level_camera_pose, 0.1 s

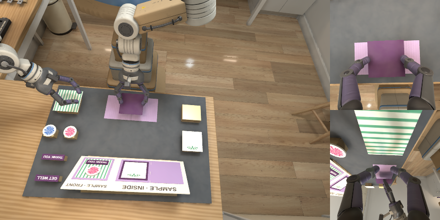R -281 630 320, 53 85 -2, 4 0 100, 25, tips 0 -21 146, 0 20 146. L -70 650 316, -1 90 -44, -100 1 4, 71, tips 0 45 146, 0 -43 146. Base. Camera 718, 9 91 40, 100 -10 0
R430657330553585498504500600025t500500500i500500500 L483662329499590456400501504071t500500500i500500500 B500500500

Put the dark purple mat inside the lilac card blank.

Ri500501501 L473666330499590455400500504056t500495500i500510499
